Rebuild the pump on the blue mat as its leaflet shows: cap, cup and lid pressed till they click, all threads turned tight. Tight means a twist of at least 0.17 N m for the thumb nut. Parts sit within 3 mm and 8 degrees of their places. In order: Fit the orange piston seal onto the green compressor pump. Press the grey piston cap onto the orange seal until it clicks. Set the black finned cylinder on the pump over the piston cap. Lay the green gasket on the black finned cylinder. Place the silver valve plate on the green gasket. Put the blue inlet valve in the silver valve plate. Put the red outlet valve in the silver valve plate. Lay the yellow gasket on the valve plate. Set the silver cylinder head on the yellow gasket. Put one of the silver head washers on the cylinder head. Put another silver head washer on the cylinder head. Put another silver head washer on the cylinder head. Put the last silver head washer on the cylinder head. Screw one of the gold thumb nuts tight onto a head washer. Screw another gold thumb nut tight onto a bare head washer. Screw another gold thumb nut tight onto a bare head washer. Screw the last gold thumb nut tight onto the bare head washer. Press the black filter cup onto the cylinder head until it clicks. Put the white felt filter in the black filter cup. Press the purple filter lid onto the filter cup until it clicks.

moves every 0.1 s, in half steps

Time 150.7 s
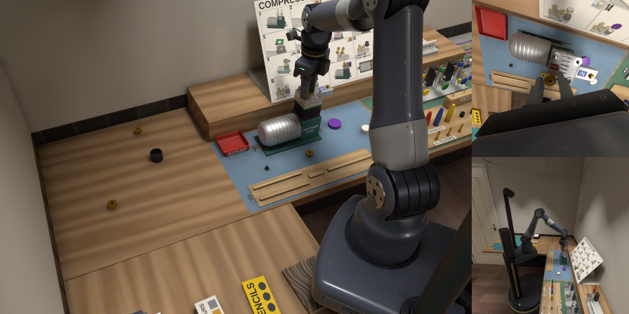C545 R552698510500600500550500587029e570589443

R501500498501378498500
R501498498500380500500
R501498498500382500500
R500500500500382500500
R500500500501380498500
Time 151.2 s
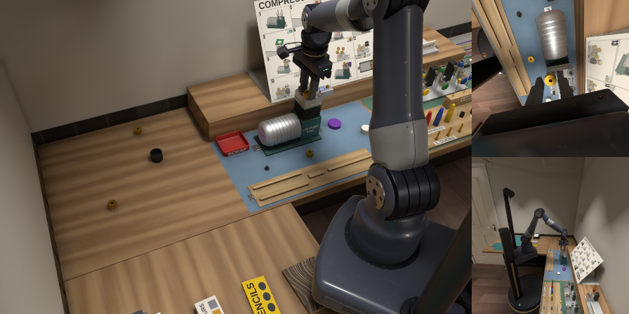C545 R553698510500600500443500582029e570589444

R500498500501396498471
R500498497500480500500
R500500497500570500500
R500500497500612500500
R501500498499618502500
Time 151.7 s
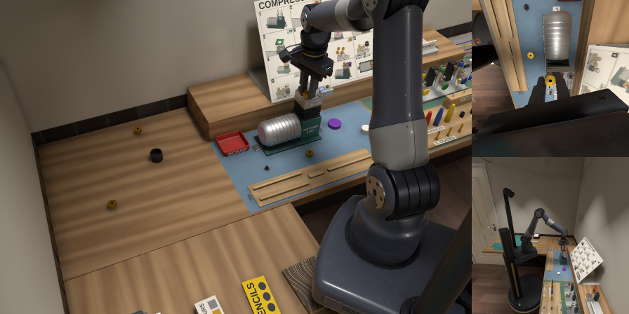C545 R553698510501600500447500585022e570589443

R501500498500620503500
R500500500500620500500
R500500500500620500500
R500500500500622500500
R500500500500622500500
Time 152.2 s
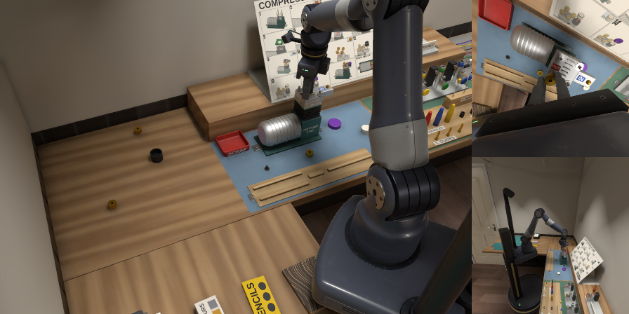C545 R553698510501600500553500585022e570589444

R500500500500622500500
R500500500502620501500
R500498500502620501500
R500498500499618502500
R500498500499620502500
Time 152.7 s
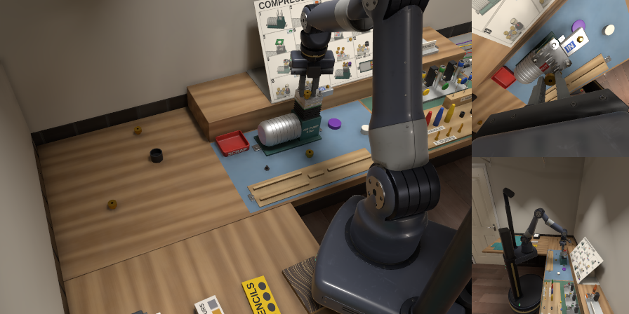C545 R552698510501600500599499489022e570589443

R500498500502622501500
R500498500502620501500
R500498500502620501500
R503498500502622501500
R503498500502620501500
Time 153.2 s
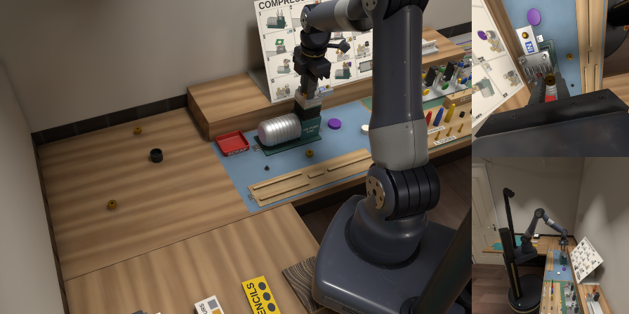C545 R552698510501600500532500405022e570589443

R501498498502620501500
R501498498500622500500
R501498498500620500500
R501498498500618500500
R501498498500612500500
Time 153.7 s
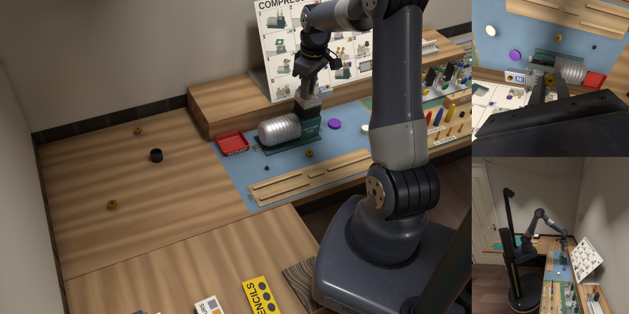C545 R552698511501600500429501430022e570589444

R501498498500570500500
hold
R501498498500504500500
hold
R501498498500492500510
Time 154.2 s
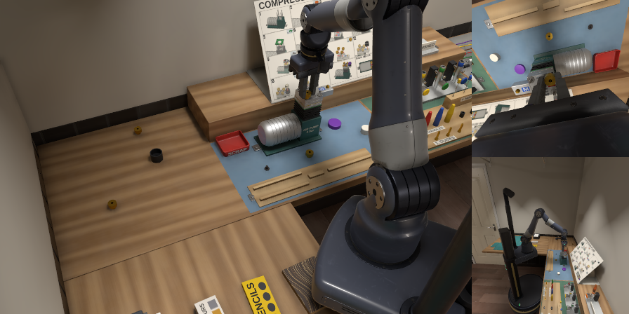C545 R552698511501600500411501455022e570589444

R501498498500450500508
R501498498500406500500
R501500498500384500500
R501500498500380500500
R500498500500380500500
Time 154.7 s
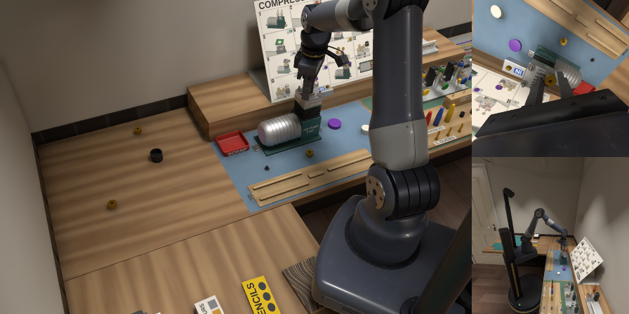C545 R553698510501600500471500404030e570589443

R498498499500382500500
R498500499500380500500
R501500498500380500500
R501500498500380500500
R501498498500380500500
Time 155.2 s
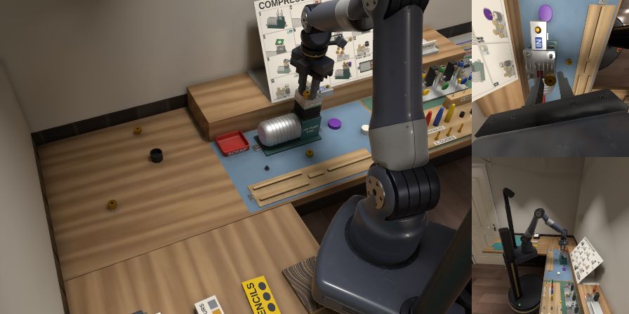C545 R552698510500600500574500432030e570589443

R500498500500380500500
R500498500500380500500
R501500498500380500500
R501500498501380498500
R500500500501380498500
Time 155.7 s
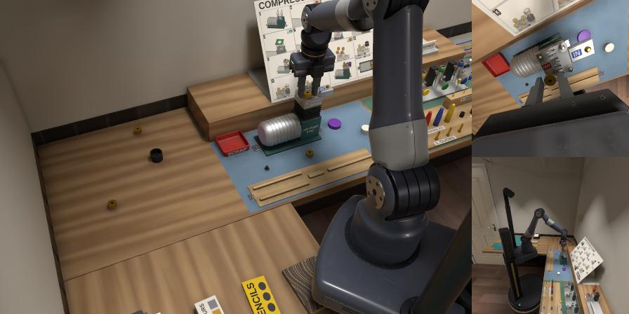C545 R553698510500600500593500537030e570589443

R498498499500380500500
R501498498500380500500
R501500498500380500500
R501500498500380500500
R500500500500378500500
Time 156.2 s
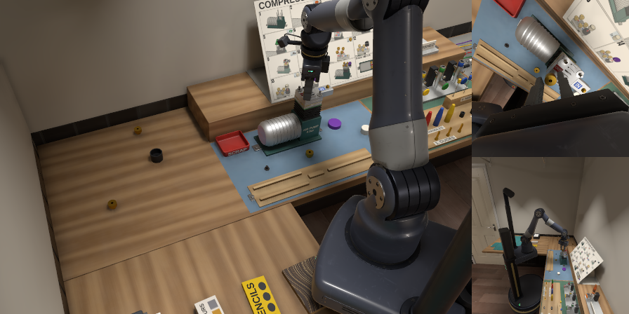C545 R552698510500600500518500598030e570589444

R500498500501380498500
R501498498501382498500
R501498498500380500500
R500500500500396500470
R500500500500480500500
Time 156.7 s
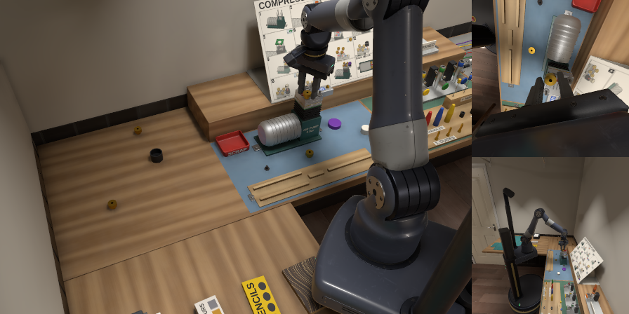C545 R552698511501600500415501553029e570589444

R500500497500568500500
R501498498502612501500
R501498498502620501500
R501498498499622502500
R500498500499620502500
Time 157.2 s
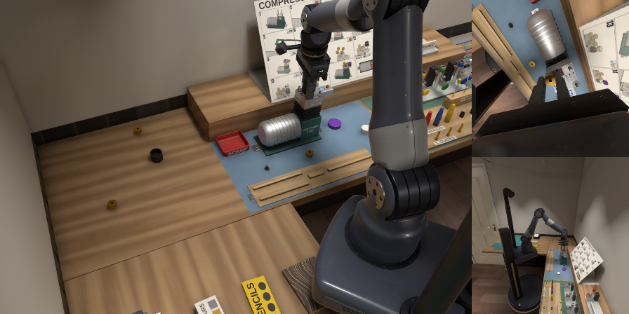C545 R553698510500600500488500599021e570589443

R500498500500622500500
R500498500500620500500
R500498500500620500500
R500498500500620500500
R500498500502620501500
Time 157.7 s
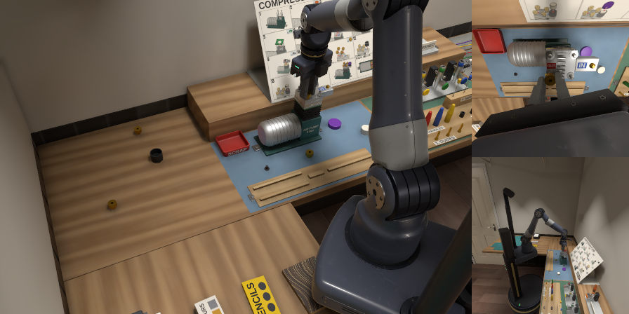C545 R552698510501600500578499562021e570589444

R500498500502620501500
R500498500500620503500
R500498500499622502500
R500498500500620500500
R500498500500620500500
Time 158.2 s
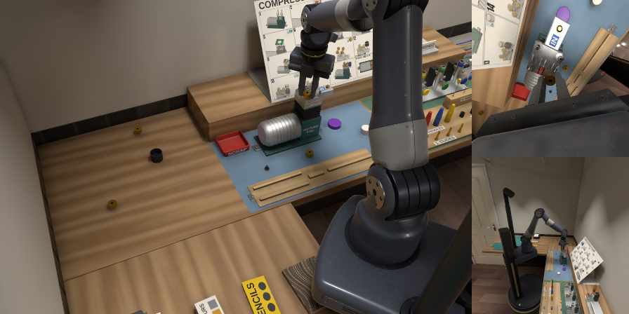C545 R552698510500600500584500446021e570589444

R501498498502620501500
R501498498502620501500
R501498498500620500500
R501498498499620502500
R501498498499622502500
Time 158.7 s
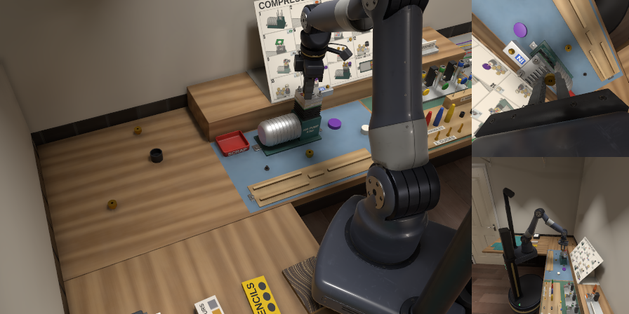C545 R552698510500600500488500401021e570589443

R501498498500620500500
R501498498500620500500
R500498500500612500500
R500498500500572500500
hold
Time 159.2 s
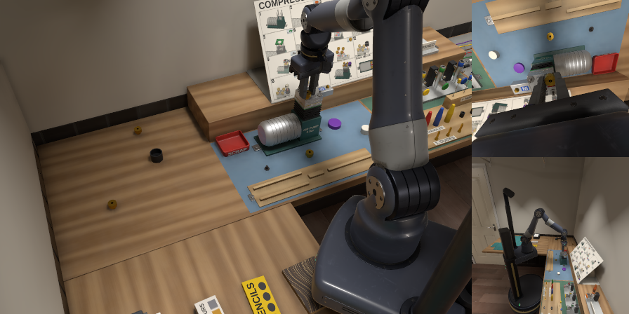C545 R552698510500600500411500454020e570589443

R500498500500504500500
hold
R500498500500492500510
R500498500500450500509
R501498498500406500500
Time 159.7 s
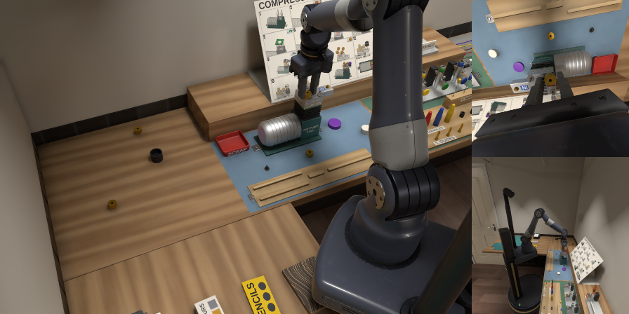C545 R552698511500600500419501442029e570589443

R501500498500384500500
R501500498500380500500
R501500498500382500500
R501498498500378500500
R500498497500380500500
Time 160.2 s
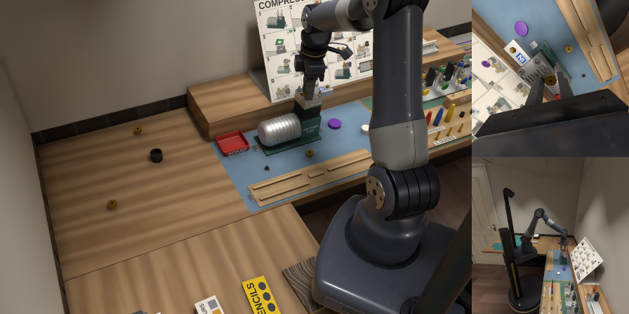C545 R553698510500600500516500401029e570589443

R498498499501380498500
R500500500501380498500
R501500498500378500500
R501500498500380500500
R501498498500380500500
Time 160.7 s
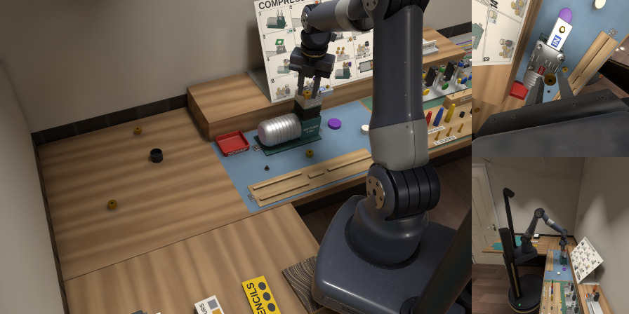C545 R552698510500600500596500471029e570589443

R500498500500380500500
R500500500500382500500
R501500498501382498500
R501498498501380498500
R501498498500380500500
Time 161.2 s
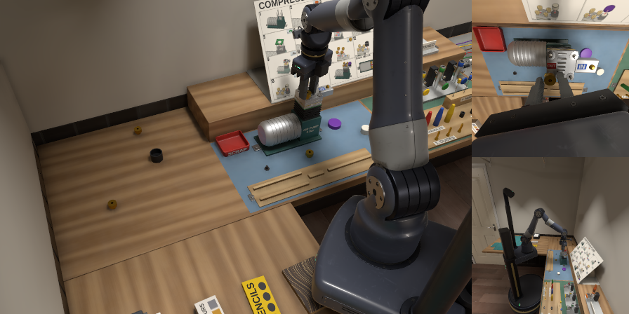C545 R553698510500600500576500565029e570589443

R500500500500378500500
R500500500501378498500
R498500499501380498500
R500498497500380500500
R501498498500378500500
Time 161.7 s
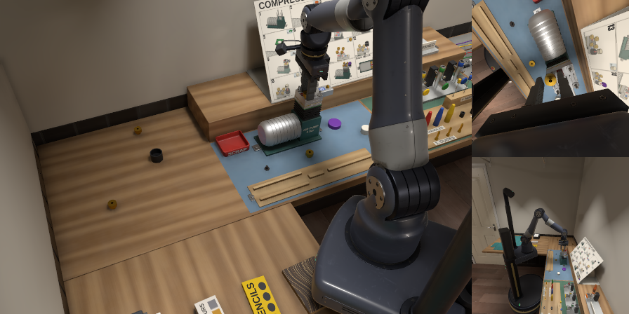C545 R552698510500600500462500593029e570589443

R503498500500380500500
R500500500501398498471
R500500500500480500500
R500500497500570500500
R501498498500612500500
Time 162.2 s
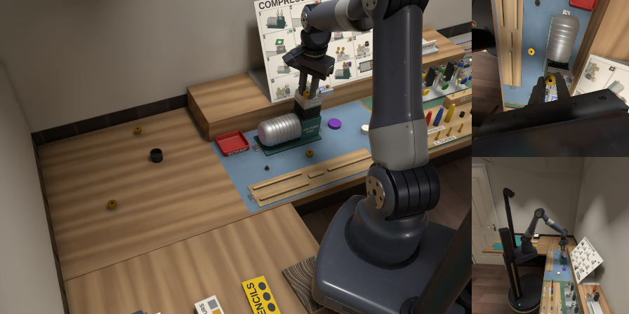C545 R552698510500600500430500571022e570589444

R501498498500618500500
R501498498500620500500
R501498498500622500500
R501498498502622501500
R501498498502620501500
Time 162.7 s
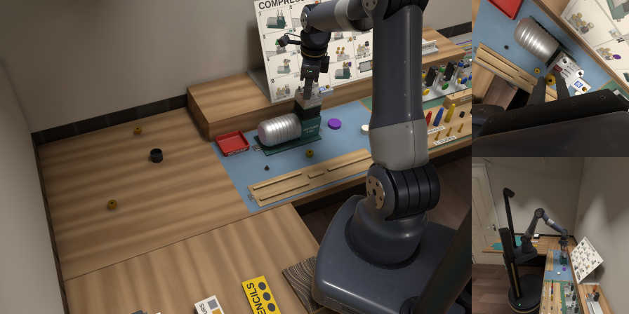C545 R552698510500600500533500594021e570589443

R501498498499620502500
R501498498499620502500
R501498498500620500500
R501498498500620500500
R501498498500620500500
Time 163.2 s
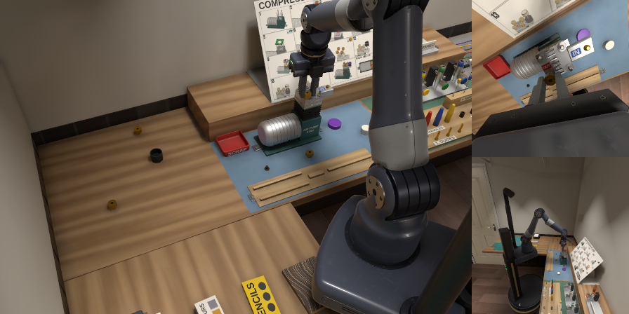C545 R552698510500600500599499511021e570589443

R501498498499622502500
R501498498499622502500
R501498498500620500500
R501498498500620500500
R501498498500620500500
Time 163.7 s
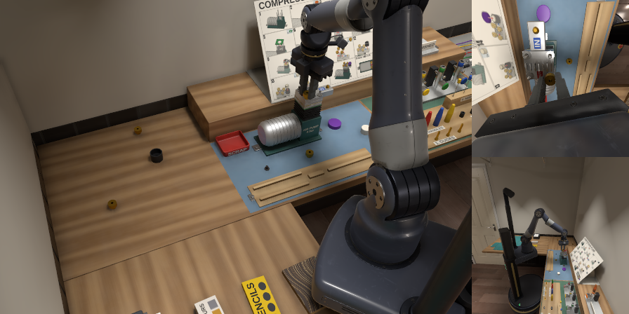C545 R552698510500600500553500415021e570589444

R501498498500620500500
R501498498500622500500
R501498498500622500500
R501498498500622500500
R501498498500620500500
